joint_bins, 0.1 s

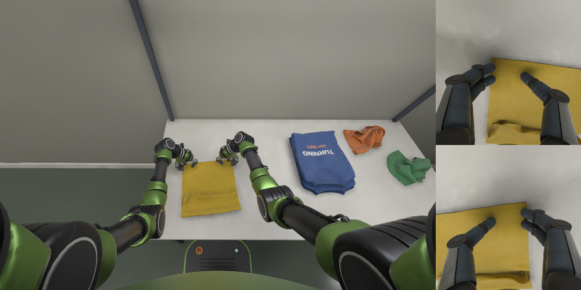R joints -11 22 55 41 -74 89, 570 -53 819, 0 0 -100, 3 -100 0, 42, tips 0 -30 146, 12 28 146, -12 29 147. L joints 3 13 69 40 -79 90, 546 174 819, 0 1 -100, 17 -98 0, 42, tips 0 29 146, 12 -29 147, -12 -29 147. Torso joints 748. Base. Head 0 57. Camera 102 0 1740, 54 0 -84, 0 -100 0

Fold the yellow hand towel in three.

128 128 128 128 128 128 86 128 128 128 128 128 128 128 128 128 128 128 128 128 128 128 86 128 128 128 128 128 128 128 128 128 128 128 128 128 128 128
